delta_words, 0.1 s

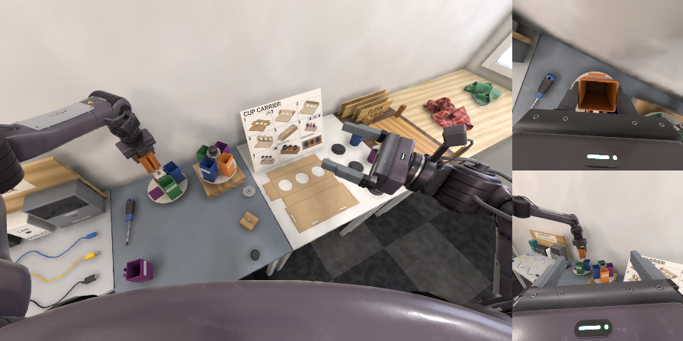R 172 295 275, -84 7 54, 54 -4 84, 110. L -445 593 495, -22 95 21, 69 0 72, 55. Base. Camera 790, 0 81 58, 100 0 0

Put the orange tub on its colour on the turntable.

R right 0 L right 1 down 4 near 1 close 13 B500500500
